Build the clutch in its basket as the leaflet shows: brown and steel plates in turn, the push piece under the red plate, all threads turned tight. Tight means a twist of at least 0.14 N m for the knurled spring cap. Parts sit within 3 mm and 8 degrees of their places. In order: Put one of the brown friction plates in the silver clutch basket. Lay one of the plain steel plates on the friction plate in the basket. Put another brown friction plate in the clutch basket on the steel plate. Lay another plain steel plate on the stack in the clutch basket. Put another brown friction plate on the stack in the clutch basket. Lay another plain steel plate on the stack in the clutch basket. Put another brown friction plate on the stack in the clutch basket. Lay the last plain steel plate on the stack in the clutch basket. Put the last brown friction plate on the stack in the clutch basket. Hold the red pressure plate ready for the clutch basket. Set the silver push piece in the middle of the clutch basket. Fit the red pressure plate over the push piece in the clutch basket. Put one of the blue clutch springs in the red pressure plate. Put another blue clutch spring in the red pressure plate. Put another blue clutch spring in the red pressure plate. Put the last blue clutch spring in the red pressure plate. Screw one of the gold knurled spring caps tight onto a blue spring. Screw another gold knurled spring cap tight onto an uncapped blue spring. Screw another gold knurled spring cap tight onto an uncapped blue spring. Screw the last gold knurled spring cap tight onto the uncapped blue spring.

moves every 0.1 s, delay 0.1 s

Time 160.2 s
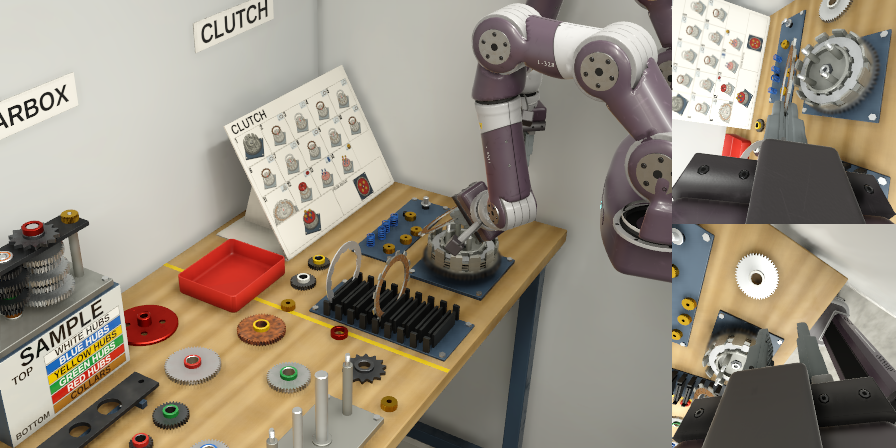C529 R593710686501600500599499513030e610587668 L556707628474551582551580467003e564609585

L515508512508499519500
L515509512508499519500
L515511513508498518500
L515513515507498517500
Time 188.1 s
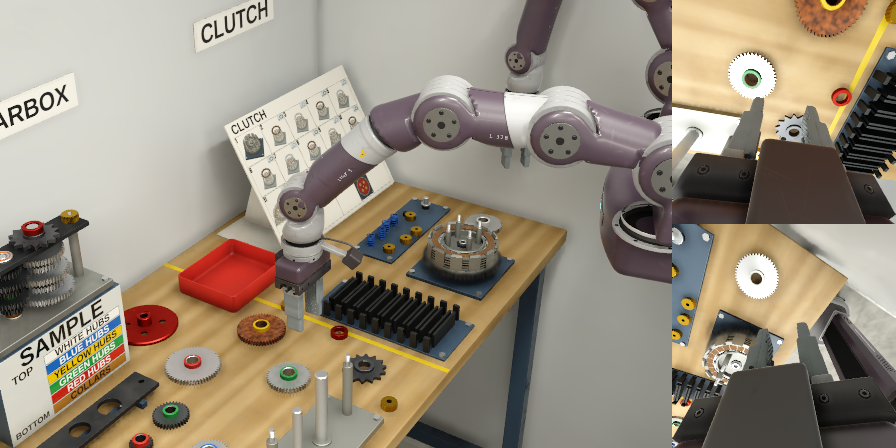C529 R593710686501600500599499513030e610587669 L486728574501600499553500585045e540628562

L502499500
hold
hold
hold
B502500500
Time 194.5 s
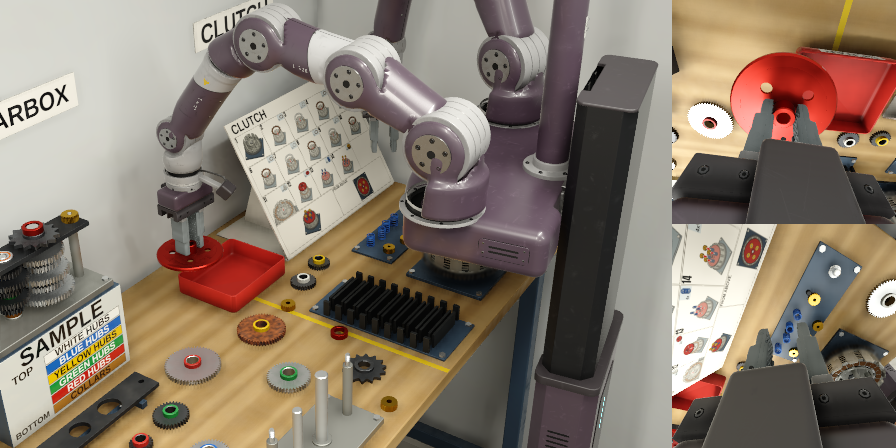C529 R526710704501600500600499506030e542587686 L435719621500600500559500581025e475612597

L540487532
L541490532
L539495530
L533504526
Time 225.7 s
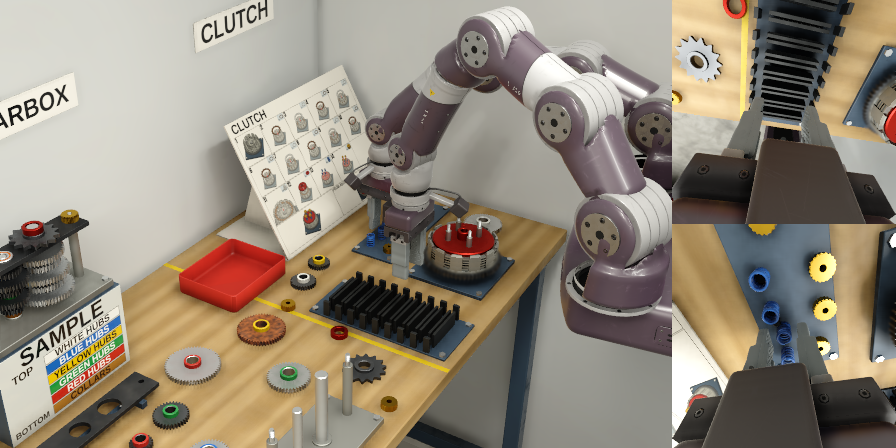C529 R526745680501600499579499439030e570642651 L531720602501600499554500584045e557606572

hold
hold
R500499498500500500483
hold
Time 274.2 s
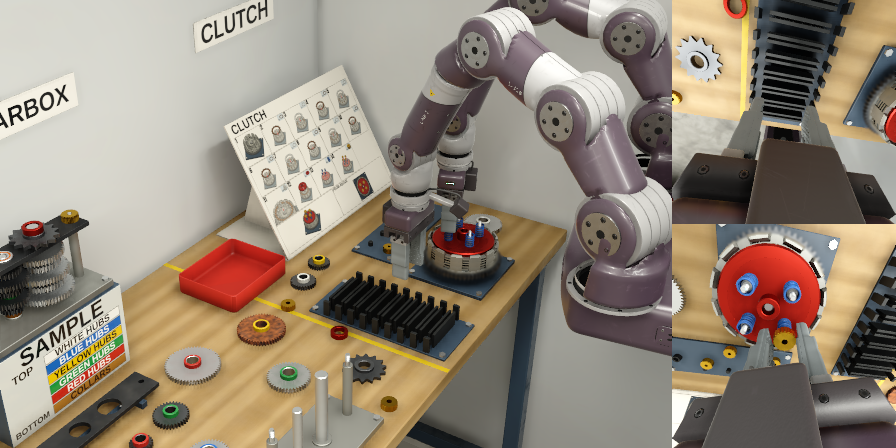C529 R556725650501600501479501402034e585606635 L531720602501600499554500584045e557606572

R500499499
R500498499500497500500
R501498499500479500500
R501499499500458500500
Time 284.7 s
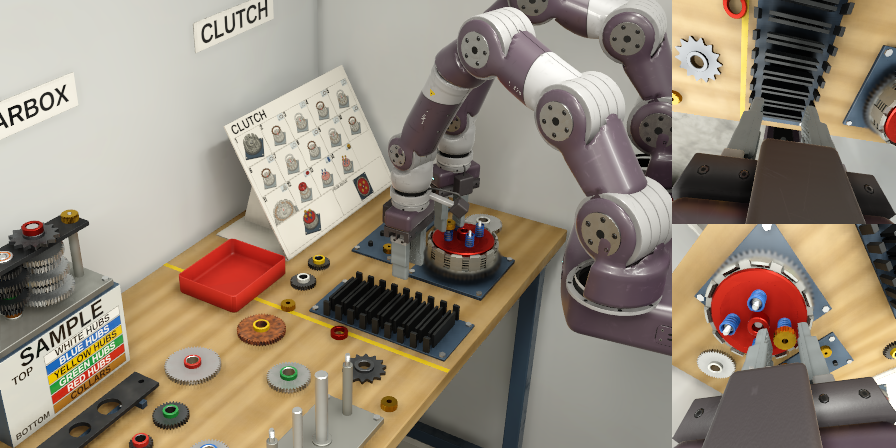C529 R556725650501600500416501446032e584606635 L531720602501600499554500584045e557606572

hold
R500499499500500500468
hold
hold
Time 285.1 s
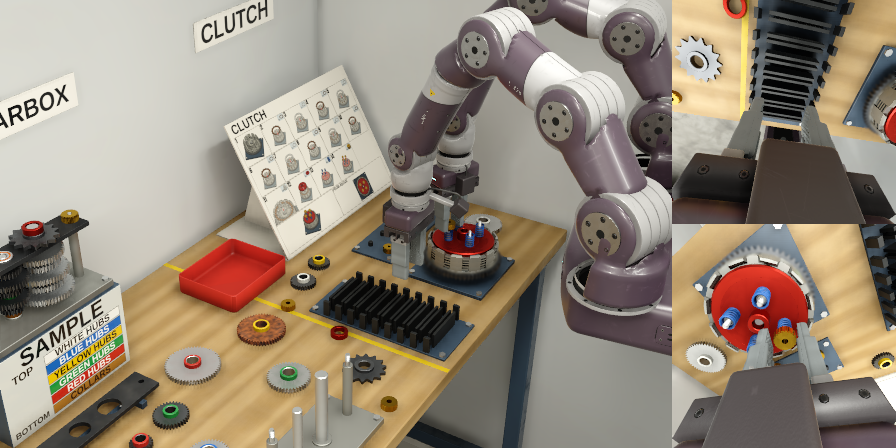C529 R556725650501600500419501441024e584606635 L531720602501600499554500584045e557606572

hold
R501499499500503500500
R501500499500520500500
R501500499500540500500
R501500499500552500500
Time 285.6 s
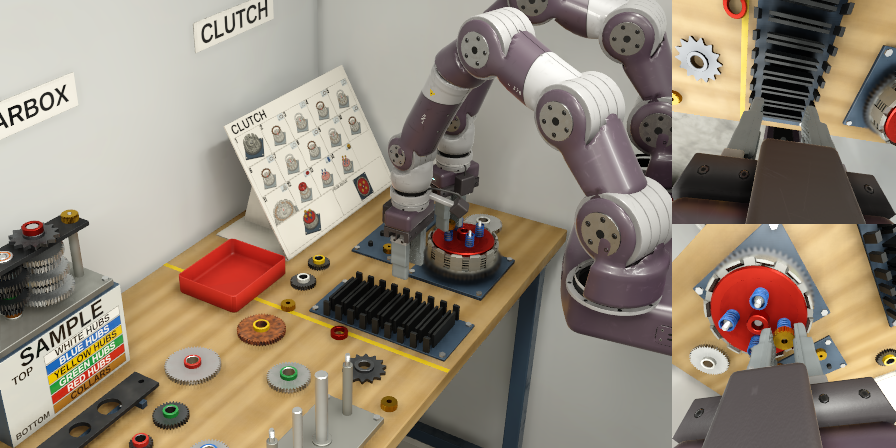C529 R556725650501600500413501450024e584606635 L531720602501600499554500584045e557606572

R501500499500555500500
R501500499500555500500
R501500499500554500500
R501500499500555500500
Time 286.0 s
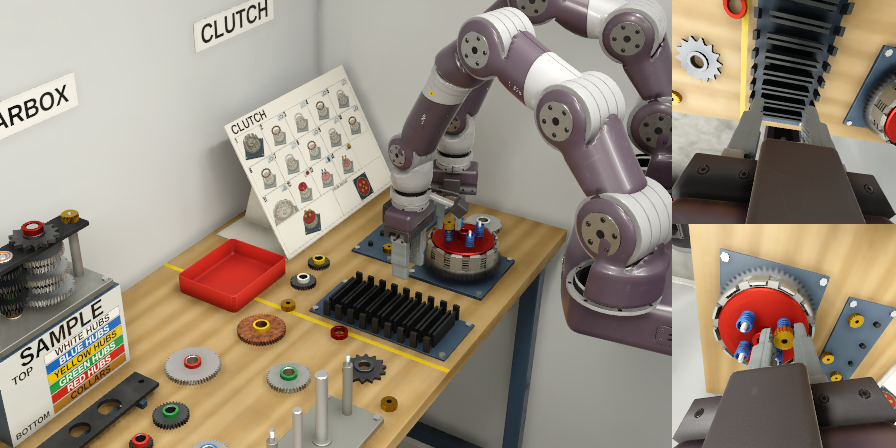C529 R556725650501600500403501525024e584606635 L531720602501600499554500584045e557606572

R501500499501555500500
R501500499501555500500
R501500499500554501500
R501500500500554501500
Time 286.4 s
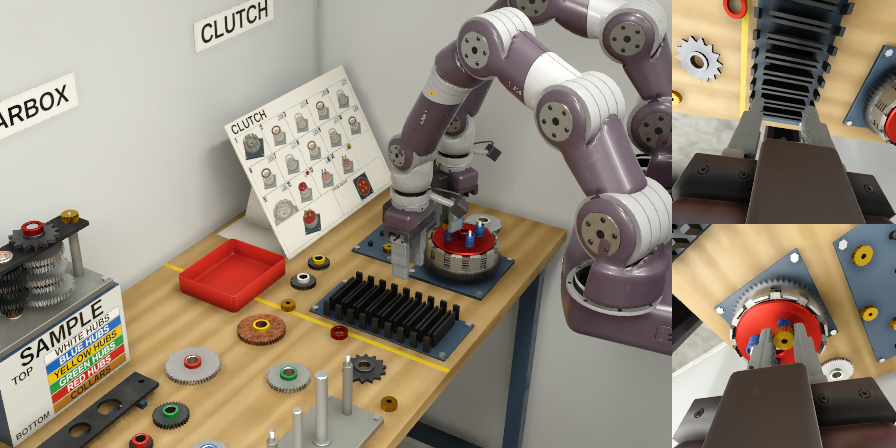C529 R556725650501600501450500587024e584606635 L531720602501600499554500584045e557606572

R501500500500554500500
R501500500500555500500
R501500500500554500500
R501500500500554500500
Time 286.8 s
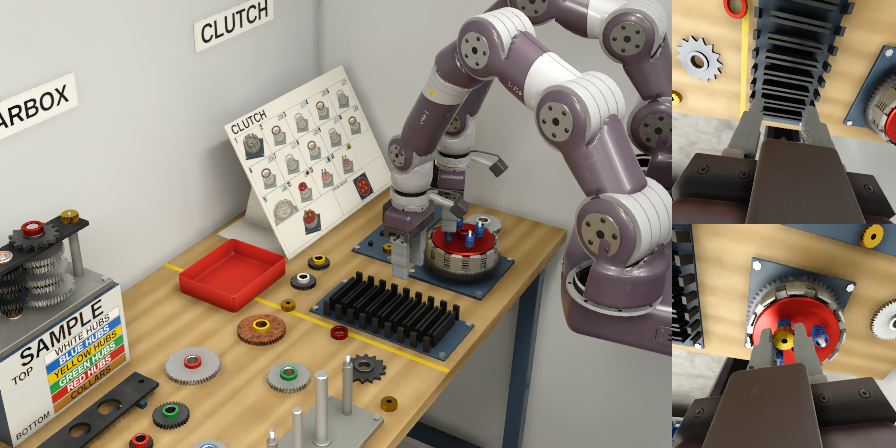C529 R556725650501600500526500597024e584606635 L531720602501600499554500584045e557606572

R501500500500555500500
R501500500501555500500
R501500500501555500500
R501500500500554501500
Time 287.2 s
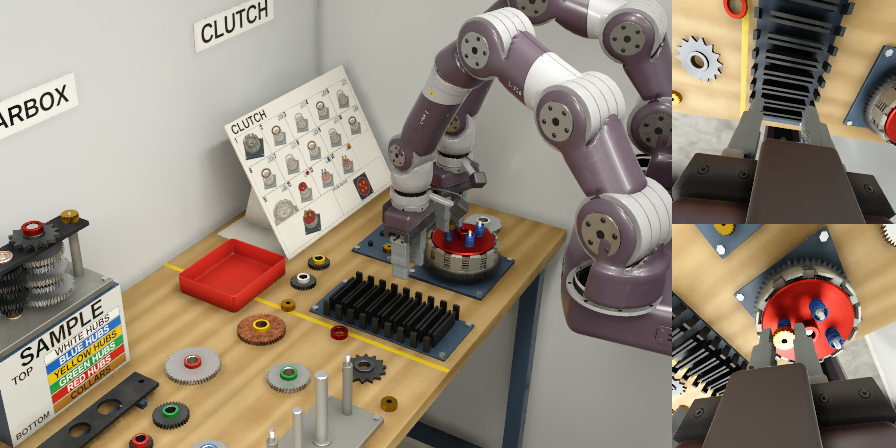C529 R556725650501600500587499549024e584606635 L531720602501600499554500584045e557606572

R501500500500554500500
R501500500500555500500
R501500500500554501500
R501500500500545500500
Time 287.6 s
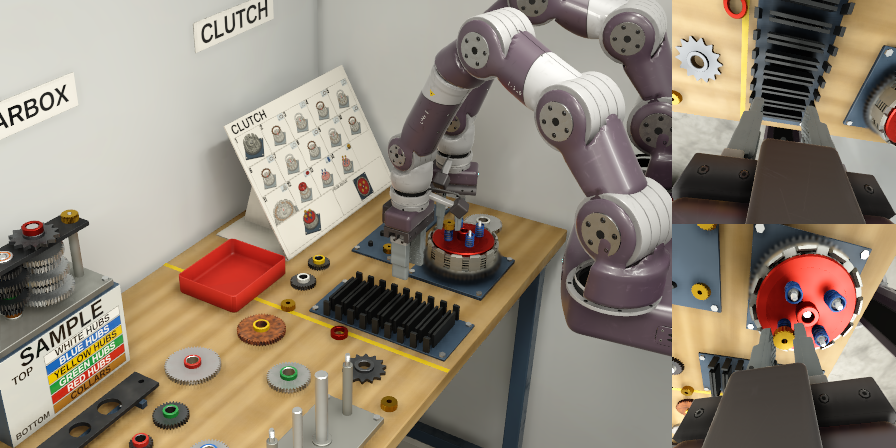C529 R556725650501600500596499473024e584606635 L531720602501600499554500584045e557606572

R501500500500536500500
R501500500501528500500
R501500500501524500500
R501500499500519500500
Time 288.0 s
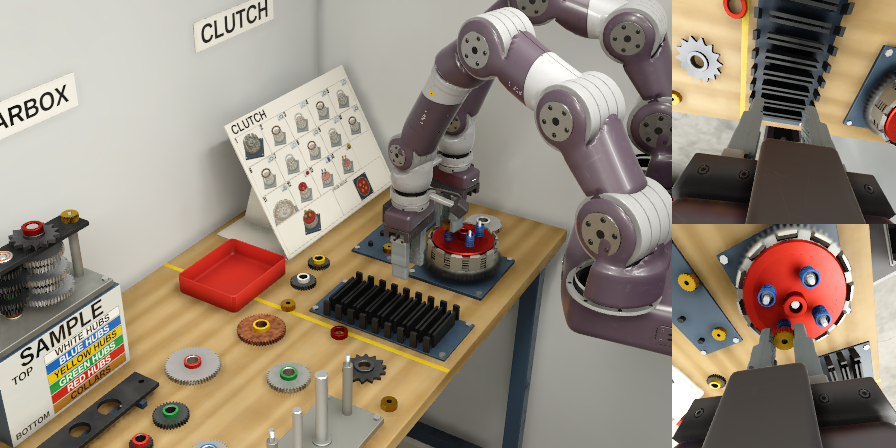C529 R556725650501600500568500426024e584606635 L531720602501600499554500584045e557606572

R500500499500516500500
R500500499500510500500
hold
hold
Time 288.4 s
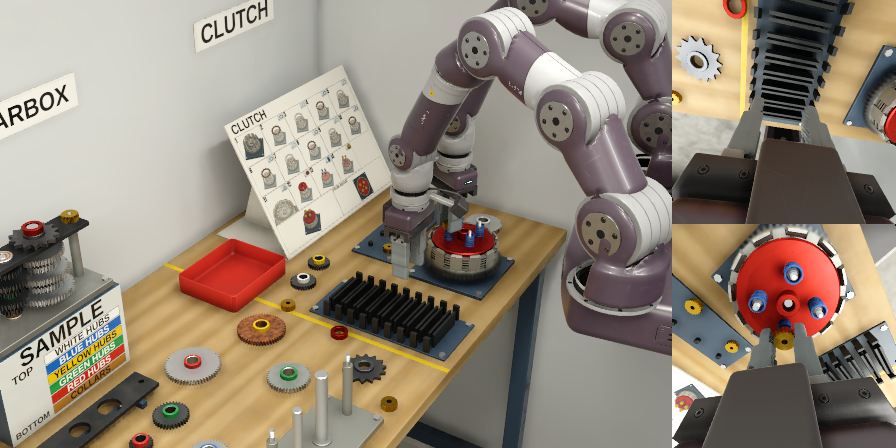C529 R556725650501600500550500413024e584606635 L531720602501600499554500584045e557606572

R500500499500501501510
R500500499500501501508
hold
hold
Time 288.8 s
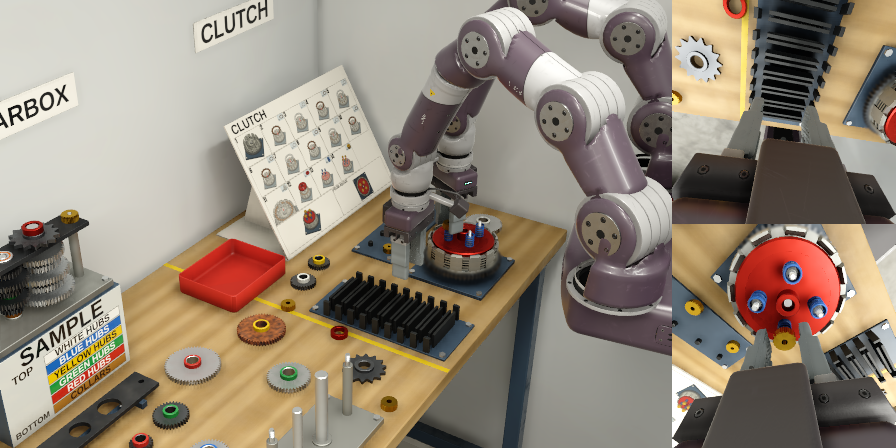C529 R556726650500600500549500413032e584606635 L531720602501600499554500584045e557606572

R501495499
R501489499
R500484503500497500504
R497483511500490500500
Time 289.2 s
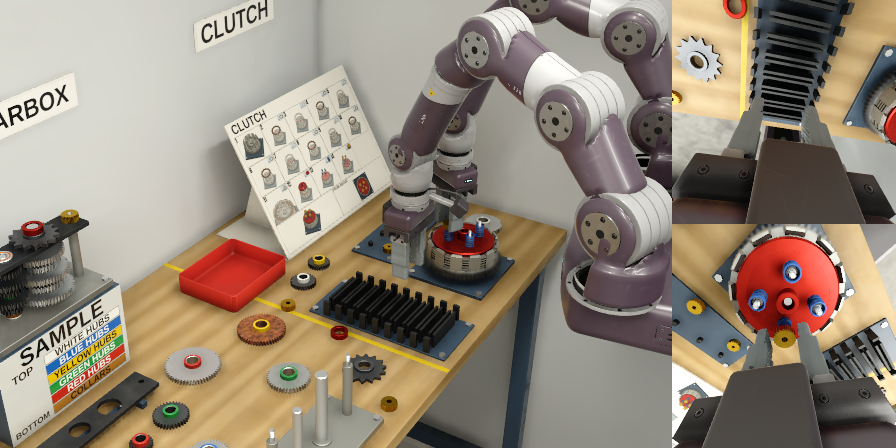C529 R556724650500600500549500413032e585605635 L531720602501600499554500584045e557606572

R494486517500484499500
R493493519500481499500
R494498518500481500500
R495499517501482500500
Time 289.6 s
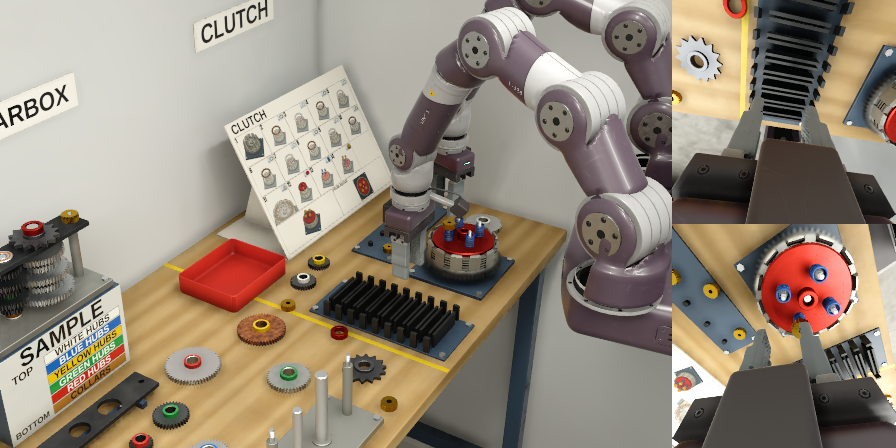C529 R554719656501600500565499424036e587603637 L531720602501600499554500584045e557606572

R495500516501482500500
R495501514500481500500
R495502514500481500500
R495503514500482501500
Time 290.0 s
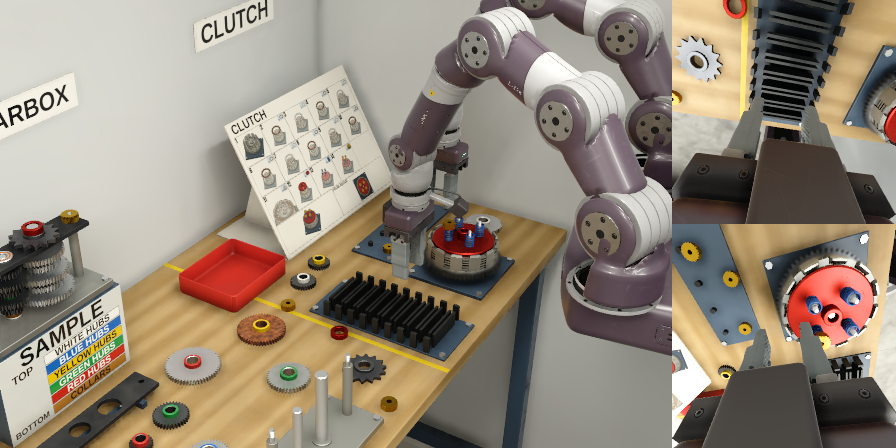C529 R552719663501600500583499445036e586606641 L531720602501600499554500584045e557606572

R496504513501482501500
R496504512501482500500
R496504513501482500500
R496505512500482500500
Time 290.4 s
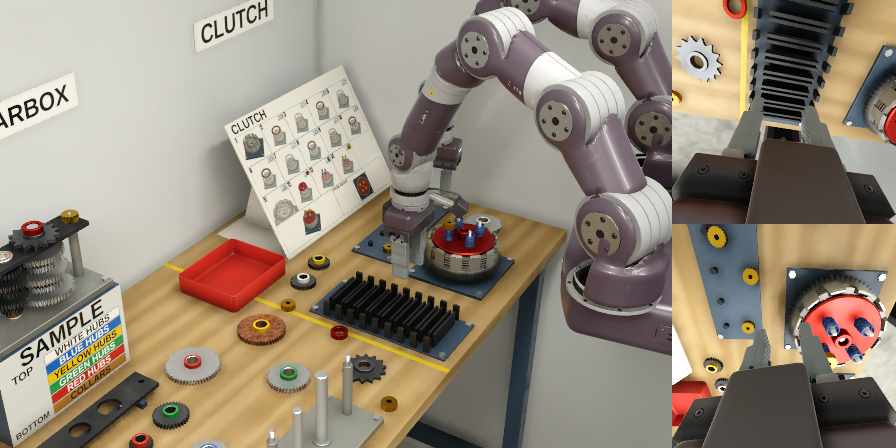C529 R550721669501600500595499469036e585609644 L531720602501600499554500584045e557606572

R496506512500482500500
R496507512500482500500
R496508512500482500500
R497508511501481501500
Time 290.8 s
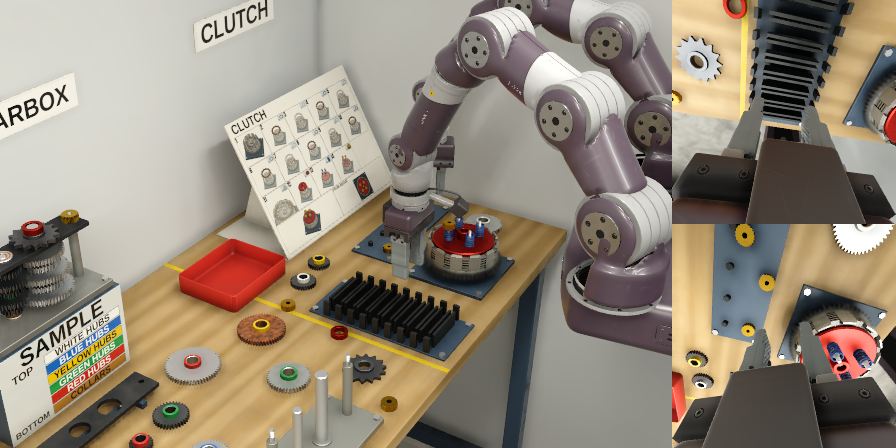C529 R548724675501600500600499495036e583613648 L531720602501600499554500584045e557606572

R497510511501481501500
R496512511501482500500
R497515511500482500500
R497517510500482500500
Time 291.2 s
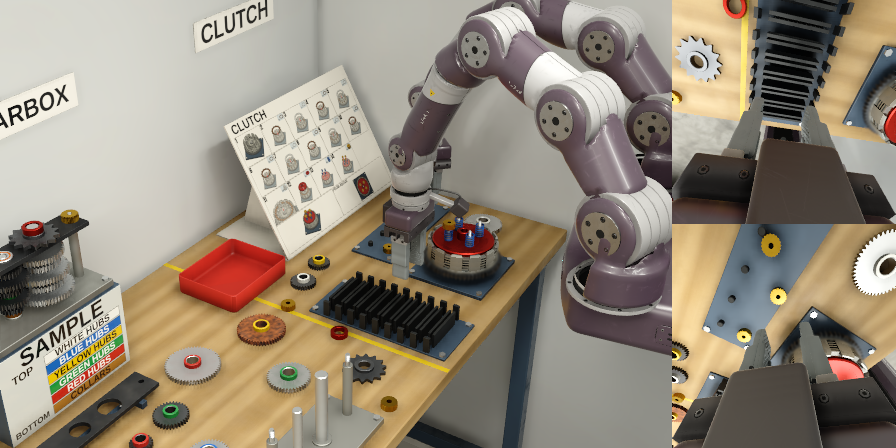C529 R546728680501600500598499522036e582619652 L531720602501600499554500584045e557606572

R497521509500484500500
R498525506501489500500
R500521503501494501500
R500511500
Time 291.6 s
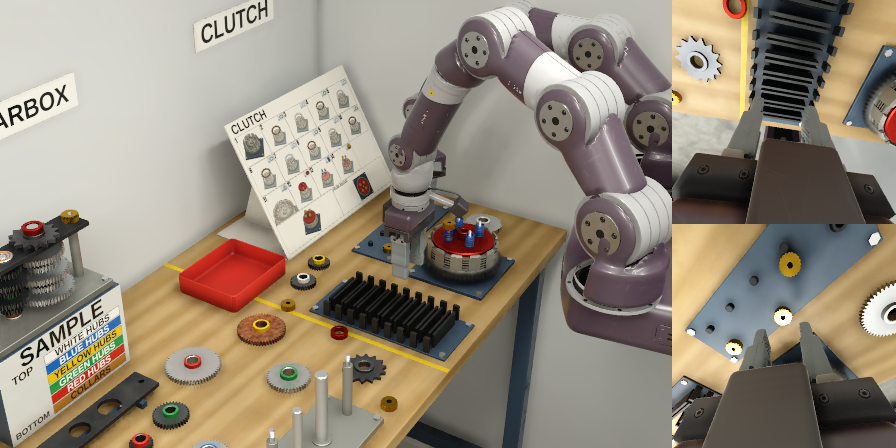C529 R545738685501600500590499543036e579628655 L531720602501600499554500584045e557606572

hold
hold
hold
R501510499500499500500
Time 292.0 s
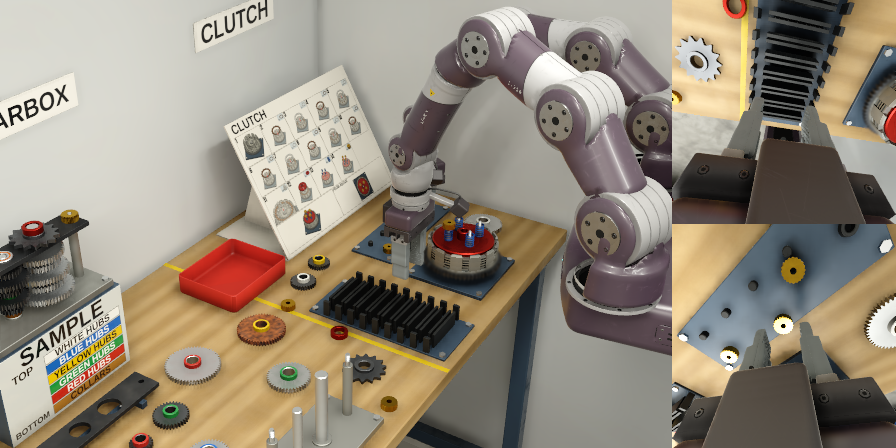C529 R545741685500600500589500545036e579630656 L531720602501600499554500584045e557606572

R500520499500499499500
R500521499
R500514499
R501507499
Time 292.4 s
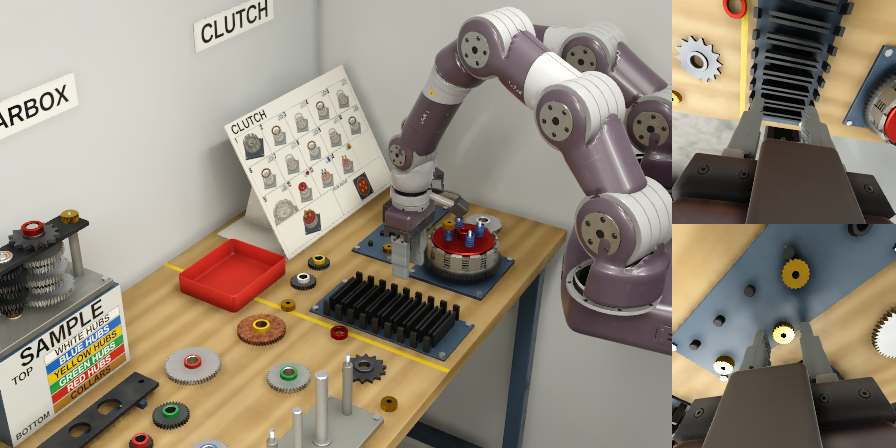C529 R544747685502600500589499546036e578636656 L531720602501600499554500584045e557606572

hold
hold
R501498498500500500464
hold
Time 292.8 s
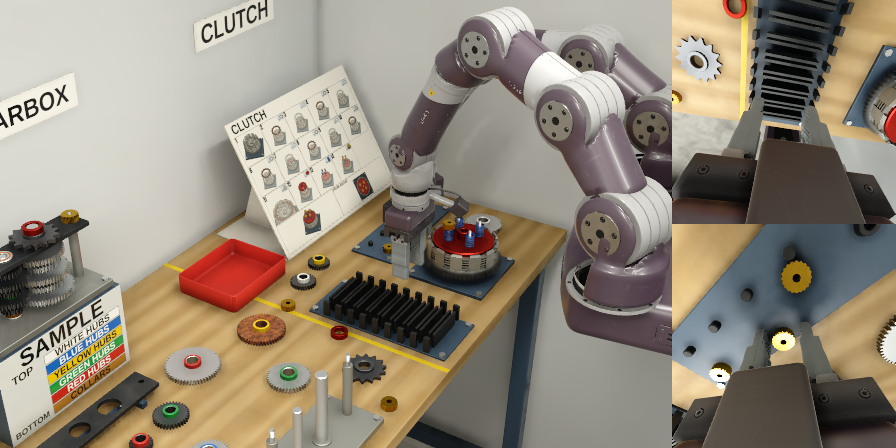C529 R544749685501600500589499546036e577638657 L531720602501600499554500584045e557606572

hold
hold
R500499499
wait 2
R500492499
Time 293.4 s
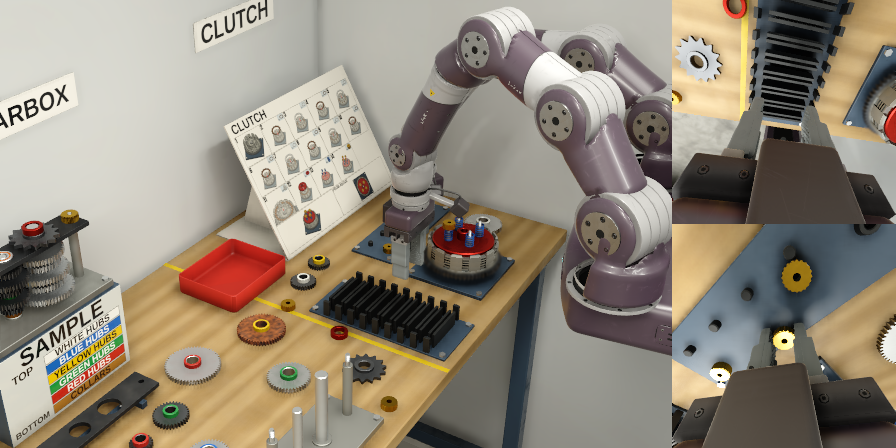C529 R544749685501600500589499546024e577638657 L531720602501600499554500584045e557606572

R501484499500499501500
R502472497500494500500
R504464495500488500500
R506461492500483500500
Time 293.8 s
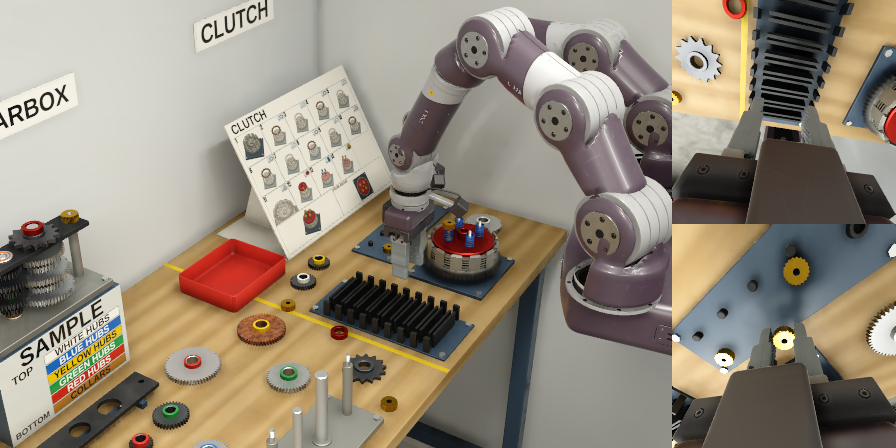C529 R545741684501600500586499551024e578632656 L531720602501600499554500584045e557606572

R510464488500481500500
R512469485500480499500
R514474483500480499500
R516479482499480499500
